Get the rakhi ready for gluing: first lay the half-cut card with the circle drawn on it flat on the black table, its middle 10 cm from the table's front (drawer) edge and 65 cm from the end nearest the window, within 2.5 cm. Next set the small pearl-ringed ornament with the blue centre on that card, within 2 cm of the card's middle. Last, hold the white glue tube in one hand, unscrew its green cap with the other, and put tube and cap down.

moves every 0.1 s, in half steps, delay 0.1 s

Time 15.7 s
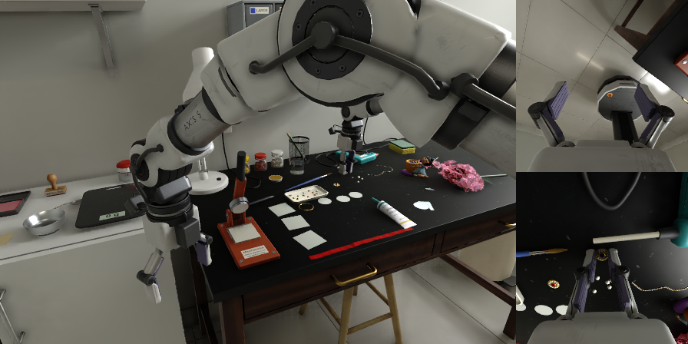C523 R576612513496600507587501549019e616540442 L464592353500600500561500580096e519499311

R503504495500500500500
R503498495
R503492495
R503488495
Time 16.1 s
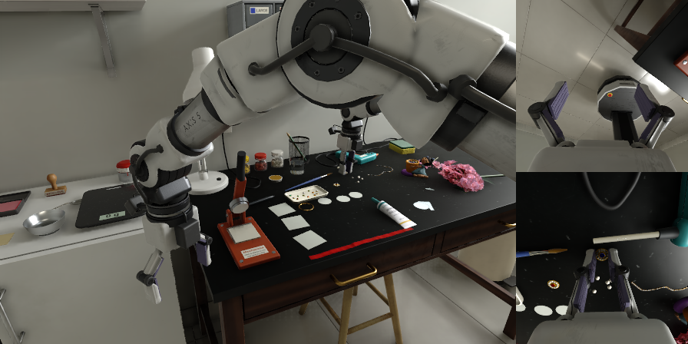C523 R576612513496600506587500549018e616539442 L464593353500600500561500580096e519499311

R503486495
hold
R502496492
hold
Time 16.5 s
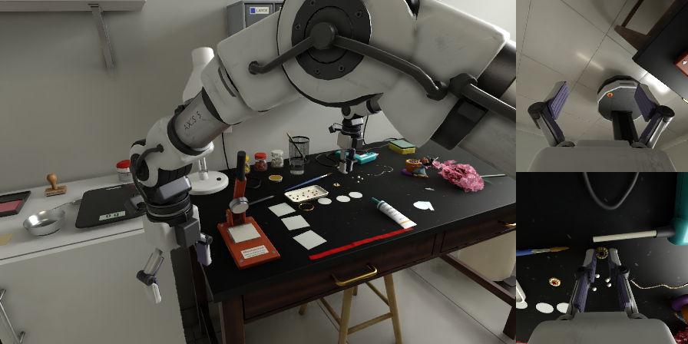C523 R576611513496600506587501549018e616538442 L464593353500600500561500580096e519499311

R501498494500500500496
R500498500502500500500
R497500503
R498502502
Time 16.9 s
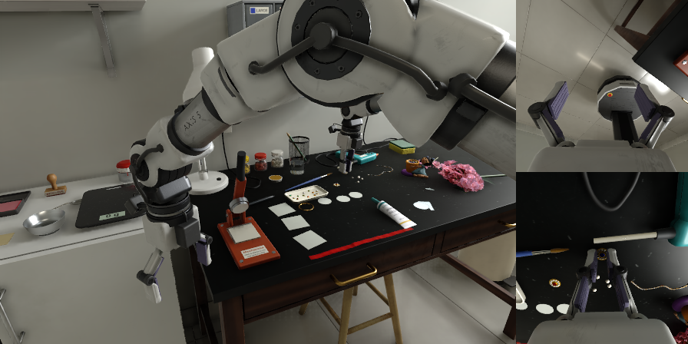C523 R576611514496600507587500549014e616542442 L464593353500600500561500580096e519499311

R501506496
R499504485
R495502474498500500500
R490502463496500499500
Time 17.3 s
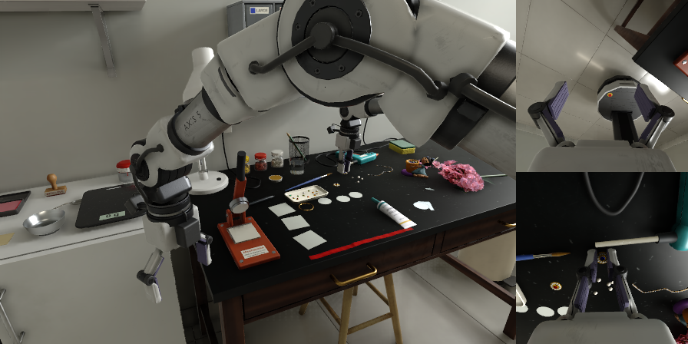C523 R575612513496600507587501549014e615541442 L464592353500600500561500580096e519499311

R485502458495500497500
R483502447493500494500
R487502440491500494500
R495502438493502496500
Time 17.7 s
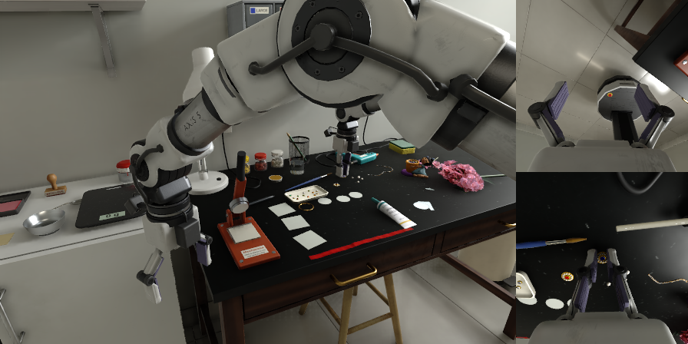C523 R571612503499600502587500549014e613532439 L464593353500600500561500580096e519499311

R505502438
R516502438
R523502440498500500500
R529502443
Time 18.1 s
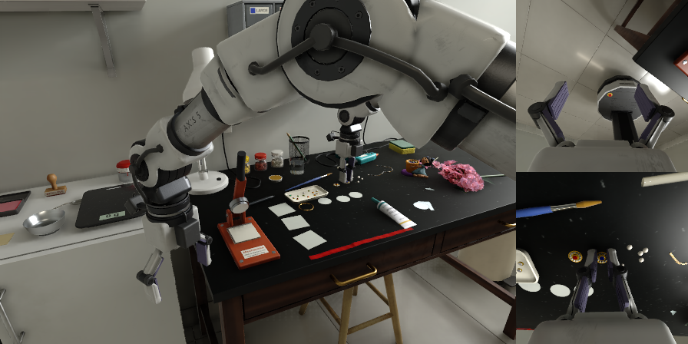C523 R573612491499600501588500548015e615516437 L464593353500600500561500580096e519499311

R534502446
R540502449
R541502452
R541502452
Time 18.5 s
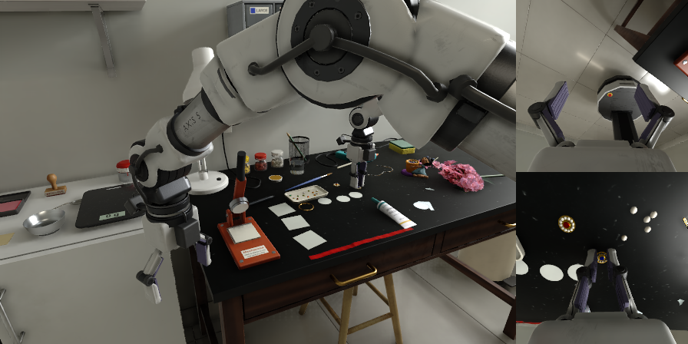C523 R580612481499600500588501548014e622506436 L464593353500600500561500580096e519499311

R539502451
R538502449498504500500
R536502448
R534502446500504498500
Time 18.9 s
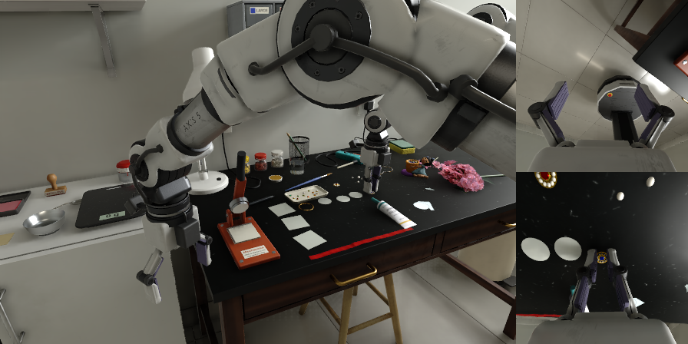C523 R588612471499600500588501547015e629499436 L464593353500600500561500580096e519499311

R534502446500504498500
R532502446500504500500
R530502445498504500500
R528502445498504500500
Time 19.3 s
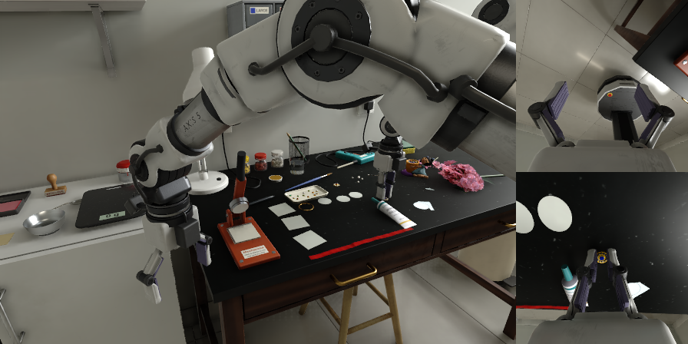C523 R594612460499600500590501544015e634494435 L464593353500600500561500580096e519499311

R528502445500504498500
R529502443500504498500
R529502443
R528502445498504500500
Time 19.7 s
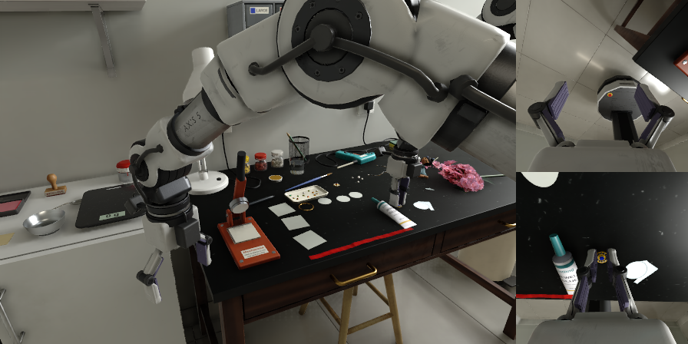C523 R599612448499600500591500542014e638490433 L464593353500600500561500580096e519499311

R528502445
R528502445500504500500
R528502447500504500500
R526502448
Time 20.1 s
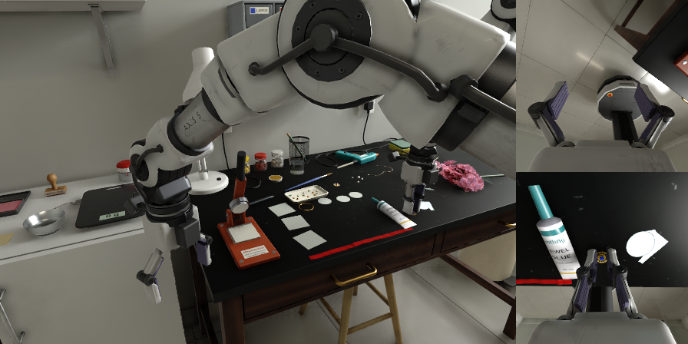C523 R605612437499600500592501540014e642487432 L464593353500600500561500580096e519499311

R522502454500504500500
R519502459
R518502465
R515502470498502498500
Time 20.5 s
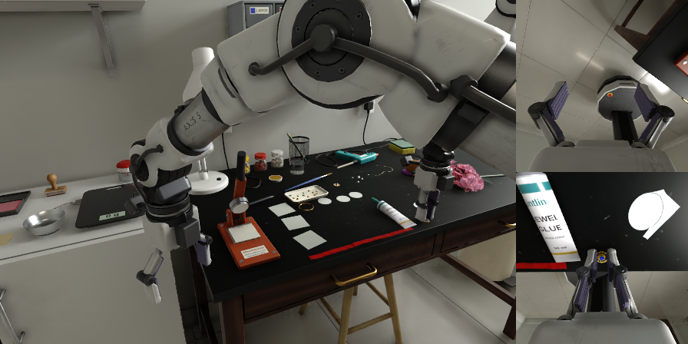C523 R609612428499600500592501538014e642486431 L464593353500600500561500580096e519499311

R512502474
R511502478500502500500
R508502481
R506502489500502500500
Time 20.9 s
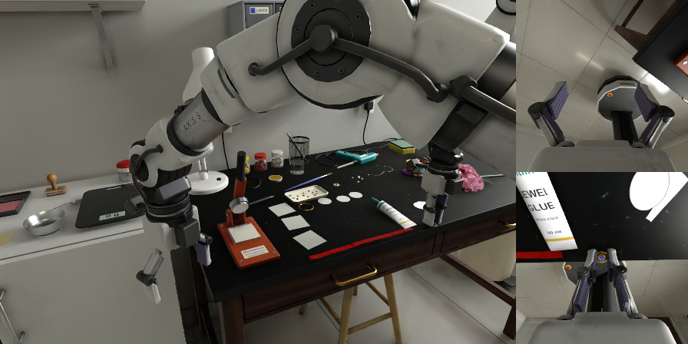C523 R611612424499600500593501537015e642485430 L464593353500600500561500580096e519499311

R503502497
hold
hold
R502502498
hold
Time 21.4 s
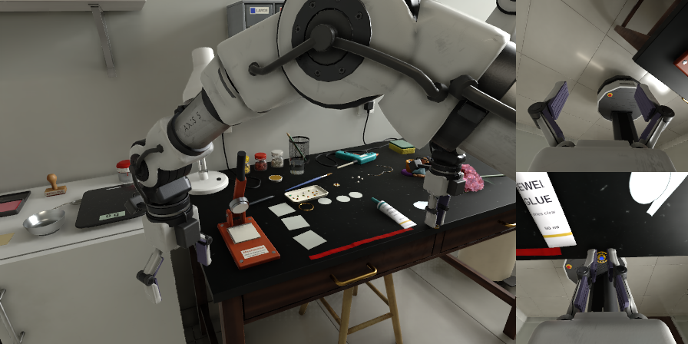C523 R611612423499600499593501536015e642485430 L464593353500600500561500580096e519499311

hold
hold
R500496500
R500492498
R503490495
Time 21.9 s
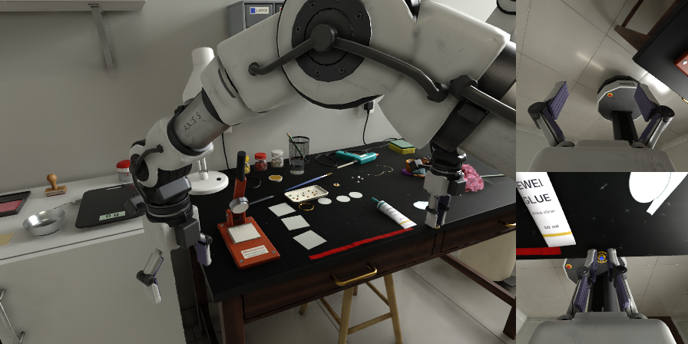C523 R611611423499600499593501536014e642484430 L464593353500600500561500580096e519499311

R505490489502500500515
R506494483
R509498479500500500500
R509502475
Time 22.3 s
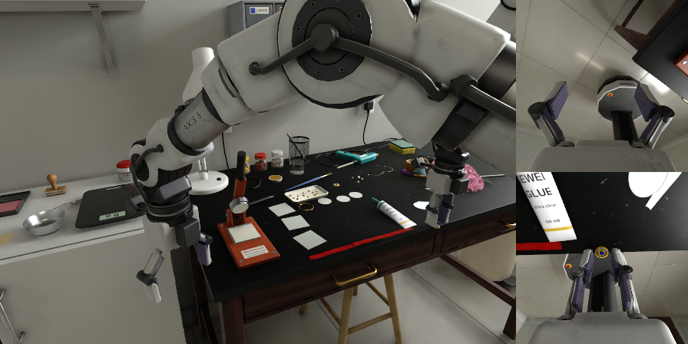C523 R612610421499600500593501536029e642483429 L464593353500600500561500580096e519499311

R509504477
R505510485
R504514493
R500514498
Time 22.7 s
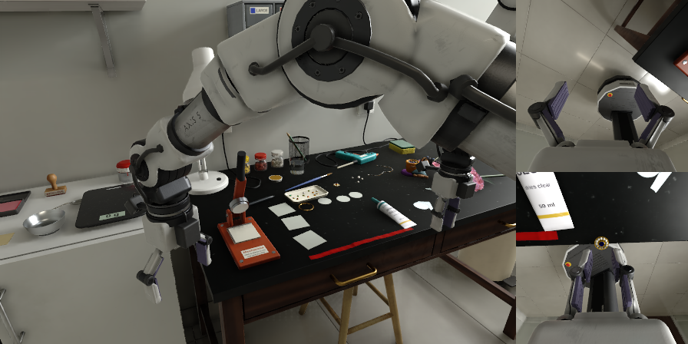C523 R613612417500600500593500536029e639484429 L464593353500600500561500580096e519499311

R500510502500500500495
R499504506
R499500506
R499500504
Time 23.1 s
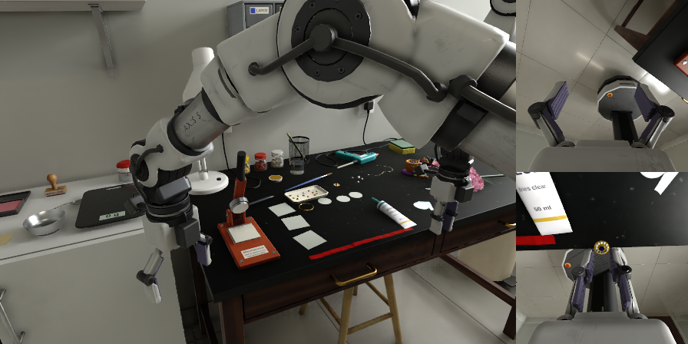C523 R613613419500600500593500536025e638485430 L464593353500600500561500580096e519499311

hold
hold
hold
R500498500502500500492
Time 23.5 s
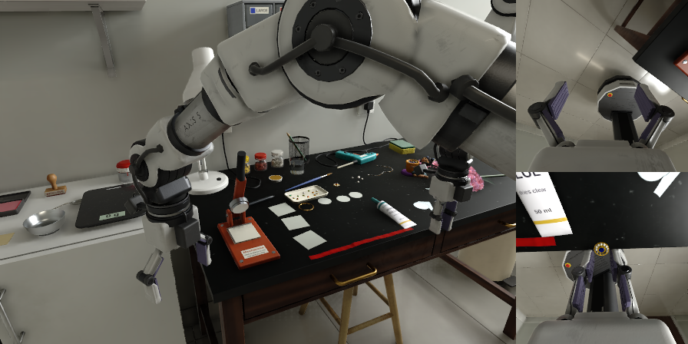C523 R613613419500600499593500536024e638485430 L464593353500600500561500580096e519499311

hold
R500498502500500500494
hold
hold
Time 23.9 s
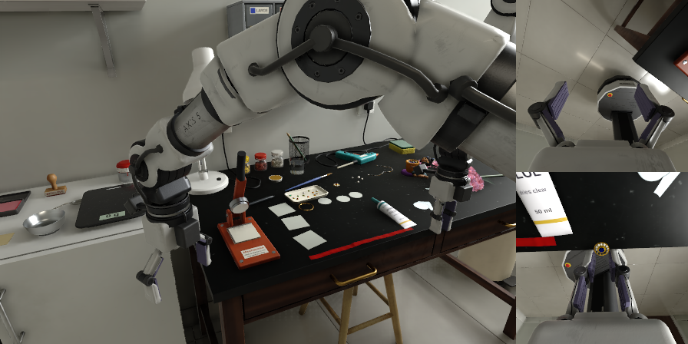C523 R613613419500600499593500536020e638485430 L464593353500600500561500580096e519499311

R500500500502500500497
hold
hold
hold
